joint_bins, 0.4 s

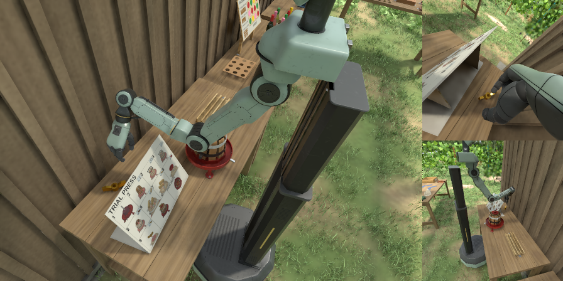R joints 4 26 86 33 -108 -73, 608 67 205, -4 -10 -99, 14 99 -10, 30, tips 20 22 149, 20 90 150, 8 53 89, -13 48 80. Torso joints 785. Base. Camera 122 681 1158, 11 -65 -75, -96 -27 8

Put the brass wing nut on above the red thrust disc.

114 135 103 121 137 72 66 128 128 128 128 128 128 128 128 128 128 128 128 128 128 128 128
